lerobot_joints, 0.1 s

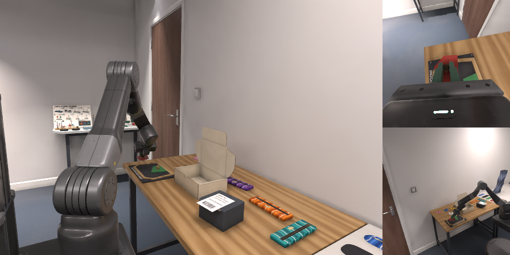R joints -59 50 70 57 23 109, 400 628 888, 9 76 -65, 99 -11 0, 15. Torso joints 414. Base. Camera 22 -594 1250, 49 86 -16, 87 -49 2
{"j1.pos": -58.7, "j2.pos": 50.4, "j3.pos": 69.9, "j4.pos": 56.7, "j5.pos": 22.5, "j6.pos": 108.7, "grip.pos": 13, "t1.pos": 413.7, "forward.pos": 0.0, "left.pos": 0.0, "turn_left.pos": 0.0}

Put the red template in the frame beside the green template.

{"j1.pos": -57.9, "j2.pos": 53.4, "j3.pos": 69.6, "j4.pos": 64.1, "j5.pos": 22.1, "j6.pos": 100.4, "grip.pos": 0, "t1.pos": 413.7, "forward.pos": 0.0, "left.pos": -0.1, "turn_left.pos": 0.0}
